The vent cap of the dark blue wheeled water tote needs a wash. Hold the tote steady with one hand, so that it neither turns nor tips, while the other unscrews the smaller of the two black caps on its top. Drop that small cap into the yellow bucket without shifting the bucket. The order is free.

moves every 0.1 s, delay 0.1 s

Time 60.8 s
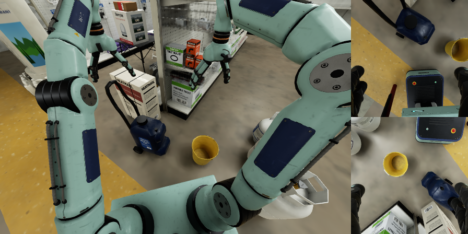C548 R545578378500600500402500479152t500408677i515590678m485590678e575526296 L424574388500600500598500521152t500592677i515409678m485409678e432548311

hold
R497504502500505499500t500504500i500497500m500497500 L497502497500500501500t500496500i500504500m500504500
R492509504500513498500t500507500i500493500m500493500 L496506495501501502500t500493500i500508500m500508500
R488514506500519498500t500510500i500490500m500490500 L498509495504502503500t500490500i500510500m500510500
R485519508500525497500t500510500i500490500m500490500e487501510 L496511501506503504500t500490500i500510500m500510500
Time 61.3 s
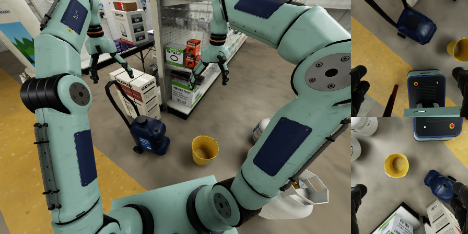C548 R542581379502600500400502492149t500414677i515585679m485585679e574526297 L423576387498600501598502520148t500587677i515416678m485416678e431544307

R482524510500531496500t500509500i500490500m500490500e479500511 L493512506507503505500t500491500i500510500m500510500
R477527512501533496500t500507500i500490500m500490500e474500511 L488514511507503505500t500492500i500510500m500510500
R476529512502534496500t500506499i500490499m500490499e469501512 L487512514508503505500t500494500i500511500m500511500
R475531512502534496500t500506499i500490499m500490499e464502511 L486511516508503506500t500494500i500511500m500511500
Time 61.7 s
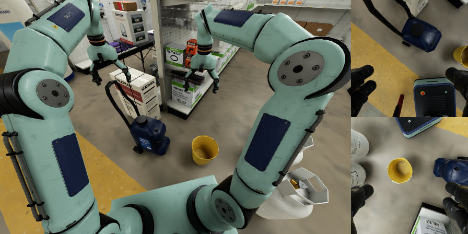C548 R534592383507600498407507537125t500425677i515572679m485572679e565526302 L419582390491599511598507516124t500575677i515428678m485428678e428537297

R474532512503535496500t500506500i500489500m500489500e459503511 L486511517507503507500t500494500i500511500m500511500
R474532513504535496500t500507500i500489500m500489500e458505511 L486510517507504506500t500493500i500511500m500511500
R474532513504535496500t500508500i500489500m500489500e461507513 L486510517507504506500t500492500i500511500m500511500
R474533512505535496500t500509500i500488500m500488500e465510515 L485509517506503506500t500492500i500511500m500511500
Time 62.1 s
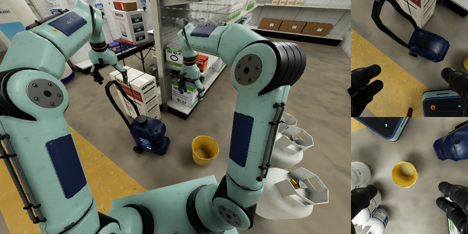C548 R523605389513599496440511579104t500432677i515559678m485559678e548528308 L413586398483596521598514512103t500567677i515442678m485442678e427536296

R473534512505536496500t500509500i500488500m500488500 L485510518506503506500t500491500i500511500m500511500
R473535512506536497500t500509500i500488500m500488500 L485511519506503506500t500491500i500512500m500512500
R472536512506537497500t500509500i500488500m500488500 L486510519506503506500t500491500i500505500m500505500
R471537512507538498500t500509500i500495500m500495500 L486510518505504506500t500491500i500505500m500505500
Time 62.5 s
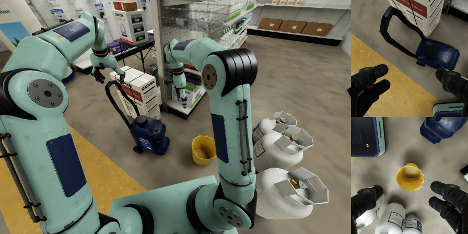C548 R511621394517598495491506599079t500443677i515545678m485545678e532534315 L406591406476592530597522509080t500557677i515455678m485455678e425537297

R471539513507538498500t500509500i500495500m500495500 L485511518505504506500t500491500
R472539512507538498500t500510500 L485511519505504505500t500490500
R471539511508537498500t500506500i500499500m500499500 L487510519505503505500t500496499i500505499m500505499
R471539511508537499500t500505499i500495499m500495499 L486510518504503505500i500501500m500501500
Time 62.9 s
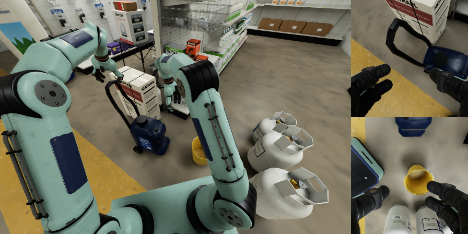C548 R499638400518598495547496588062t500454677i515539678m485539678e517544322 L400595414471588538596529505066t500546677i515458678m485458678e424539299

R472540511508538500500t500501500i500499500m500499500 L486510517504503505500t500498500
R473541511508538500500t500504500 L486511518504504505500
R473541511507537500500t500505500i500497500m500497500e469535508 L487511517503504505500
R473541510507537501500t500501500i500501500m500501500 L487511516503503505500t500499500
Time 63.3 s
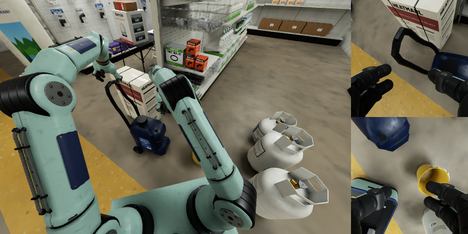C548 R487655404517598495587487548057t500458676i515538678m485538678e502557327 L394600422467584544593536502062t500544677i515459678m485459678e423542303

R473543510508537502500t500501500 L488512516503503504500
R474543510508537502500 L488511516503503504500
R475543509507538503500 L487511516502503504500
R475544509506538504500 L488513515502503504500
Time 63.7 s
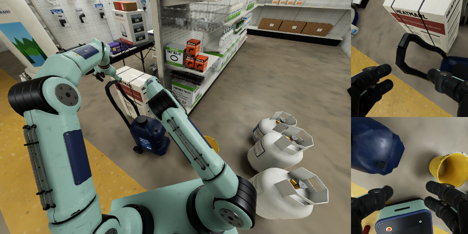C548 R475674409514599497599486493056t500460676i515538678m485538678e491574330 L388605430464580548591541499062t500543677i515459678m485459678e422546307

R477544508505537504500 L489512514502503504500
R478544508505536504500e486540503 L489512513502503503500
R480542507505536505500 L490512512501503503500
R482539506504536505500 L491512511501503503500
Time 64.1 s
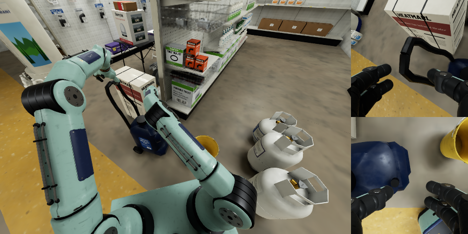C548 R465693412508600498580492440056t500460676i515538678m485538678e484592333 L384611436462577551589546496062t500543677i515459678m485459678e420551311

R486532505503534505500 L493509509501503503500
R489527504503531504500 L494508507500503503500
R491520503502526504500 L496505504500503502500
R494514503501520503500 L497504503500502501500
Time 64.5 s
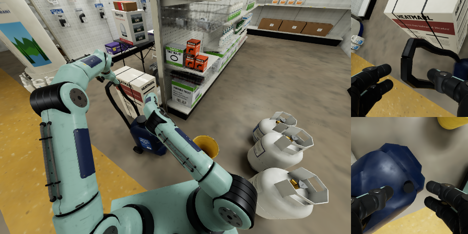C548 R458706414502600500542499409056t500460676i515538678m485538678e482605335 L380615439461575553586550492062t500543677i515459678m485459678e419555315

R497508501501511502500 L498503502
R499503500501504501500
hold
hold
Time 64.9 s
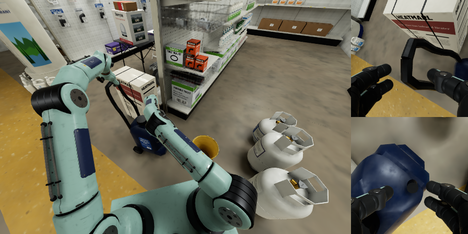C548 R457709415500600501528501404056t500460676i515538678m485538678e481608335 L380616440461575553586550491062t500543677i515459678m485459678e418556315

R498509498t500501500i500499500m500499500 L494507503t500499500i500501500m500501500
R496518495t500504500i500496500m500496500 L489514507t500495500i500505500m500505500
R496523494t500508500i500492500m500492500 L487519509500501501500t500492500i500508500m500508500
R497521496t500502500i500495500m500495500 L488517509t500495500i500505500m500505500
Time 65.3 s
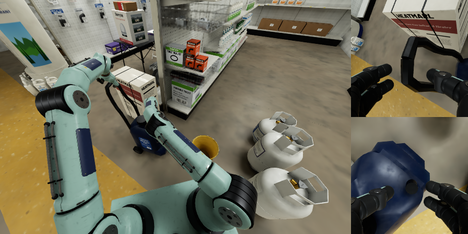C548 R456715413500600501529501404052t500462676i515536678m485536678e481610334 L377620442461575553586550491057t500541677i515461678m485461678e418559317

R498519498500501500500t500506499i500496499m500496499 L490514509t500494500i500506500m500506500
R499517499t500501500i500499500m500499500 L492512509t500494500i500506500m500506500
R500512500500500500500t500504500i500497500m500497500 L495509506
R500507500t500504501i500497501m500497501 L498505504t500494500i500506500m500506500
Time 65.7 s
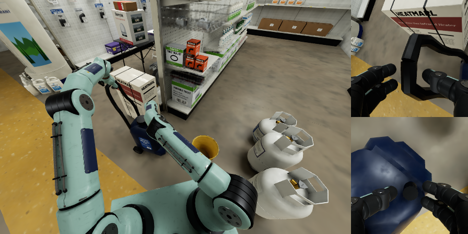C548 R455722412500600500528500404042t500467676i515532677m485532677e481616335 L373626446461575554586551490042t500533677i515468678m485468678e416566321

R500503500i500496501m500496501 Lt500494500i500506500m500506500
Rt500504500i500496500m500496500 Lt500494500i500506500m500506500
Rt500505500i500495500m500495500 L500500500t500494500i500506500m500506500
Rt500505500i500495500m500495500 Lt500494500i500506500m500501500
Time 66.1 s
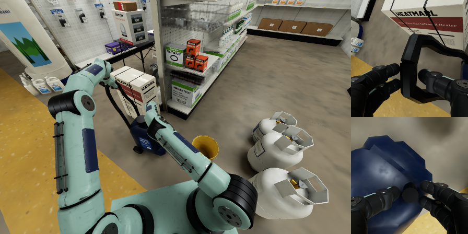C548 R455724413500600501528501404033t500472677i515527678m485527678e481618335 L372627447461575554585551491029t500526677i515475678m485474679e415567322

Rt500505500i500495500m500495500 Lt500499499i500501499m500502499
Rt500505500i500495500m500495500 Lt500491496i500507497m500508497
Rt500499500i500495500m500495500 Lt500483493i500514495m500516495
Rt500499500i500495500m500495500 Lt500476490i500520493m500521493
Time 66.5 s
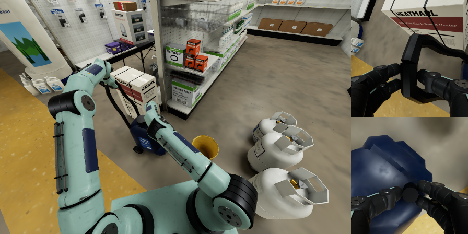C548 R455724413500600501528501404022t500477677i515522678m485522678e481618335 L372627447461575554585551491025t500523676i515477678m485476678e415567322

Ri500499500m500495500
Rm500495500
Rm500495500 Lm500519493
Rt500501500i500498500m500499500
Rt500509497i500492497m500494497
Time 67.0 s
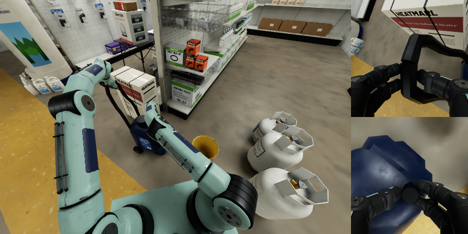C548 R455724412500600501528501404019t500477677i515520679m485516678e481618335 L372627447461575554585551490023t500522676i515477678m485477678e415568322

Rt500517494i500486495m500488495
Rt500519492i500484494m500485494
R501499500500499500500t500516494i500487495m500488495
R501499500500491500500i500486495m500487495
R502499500500481500500m500488495
R502499500500470500500t500518492i500485494m500486494
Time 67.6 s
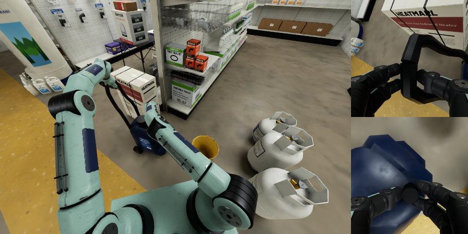C548 R455724412500600501533501406016t500478676i515519678m485514678e481618335 L372627447461575554585551490023t500522676i515477678m485477678e415568322

R502499500501462500500t500521491i500483493m500485493
R502499501501456500500t500523490i500481493m500483493
R502499501501454499500
R502499501501453499500
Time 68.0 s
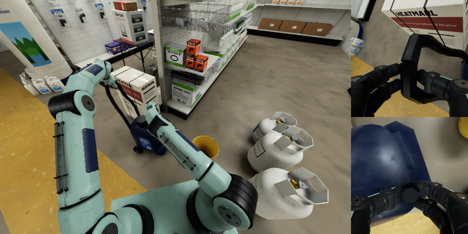C548 R455724412499600501577501436015t500479676i515518678m485514677e483615337 L372627447461575554585551490023t500522676i515477678m485477678e415568322

R502499502501453499500e505495504
R502499502500453499500
R502499502501453499500
R501499503501453500500
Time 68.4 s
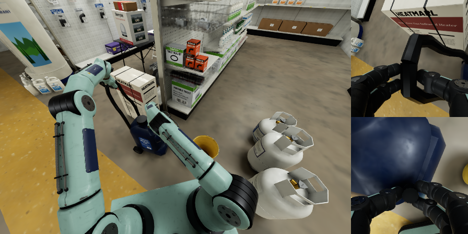C548 R456724412500600501600500500015t500479676i515518678m485514678e485612339 L372627447461575554585551490023t500522676i515477678m485477678e415568322

R501499503501453500500
R501499503501453499500
R500499503501453499500
R500499503501453499500
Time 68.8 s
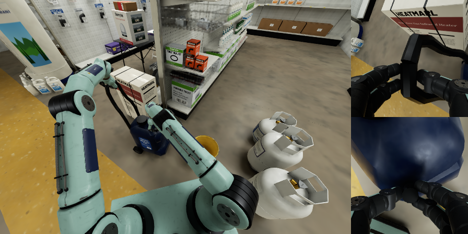C548 R456724412499600501576500565015t500479676i515518678m485514677e489609341 L372627447461575554585551491023t500522676i515477678m485477678e415568322

R500499503502453500500
R499499503502453500500
R499499503501453499500
R499499503501453499500
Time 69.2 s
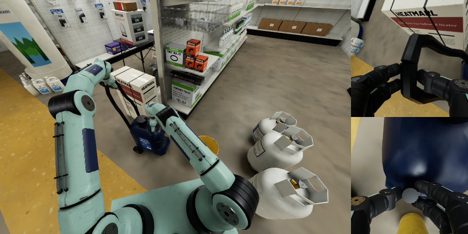C548 R456724412499600502516498599015t500478676i515517678m485514677e492607344 L372627447461575554585551491023t500522676i515477678m485477678e415568322

R498500502502454499500
R498500502502454499500
R498500502501453499500
R498500501501453499500
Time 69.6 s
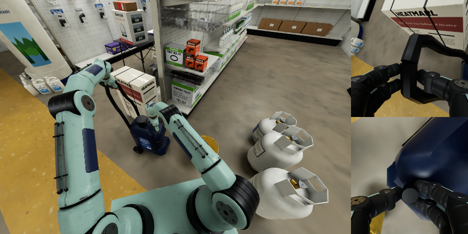C548 R456724412499600503449497586015t500478676i515517678m485514677e496607346 L372627447461575554585551491023t500522676i515477678m485477678e415568322

R498500501501453500500
R498500500501453499500
R498500500502453499500e503498502
R498500500501453499500
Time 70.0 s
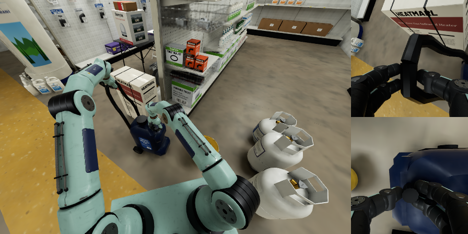C548 R456723413499600503406498533015t500479676i515517678m485514678e500607349 L372627447461575554585551491023t500522676i515477678m485477678e415568322

R498500499501453499500
R499500499501454499500
R499500499501454499500
R499500499501454498500
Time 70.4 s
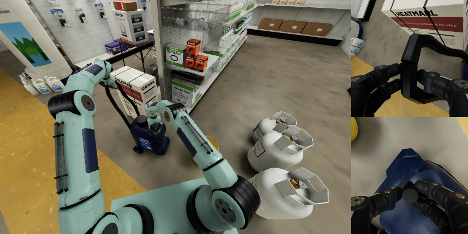C548 R456723413499600504407500464015t500479676i515517678m485514678e502606350 L372627447461575554585551490023t500522676i515477678m485477678e415568322

R500501499501454498500
R500501499501454498500
R500501499501455498500
R501501499501455498500
